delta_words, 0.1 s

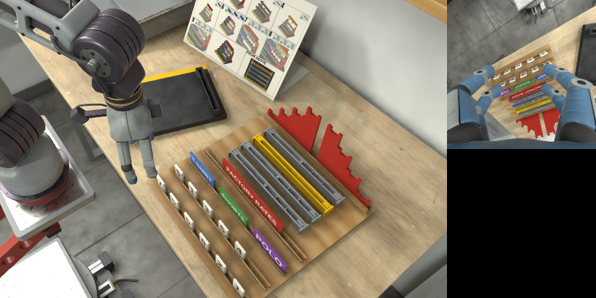R -157 599 433, 0 100 -1, -17 1 98, 76, tips 18 -50 147, 18 42 147, -18 42 147, -18 -42 147. Base. Camera 900, 0 80 60, 100 0 0

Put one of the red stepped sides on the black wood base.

R right 10 down 7 away 54 cw 8 close 18t500509500i500489500m500489500r500511500 B500500500
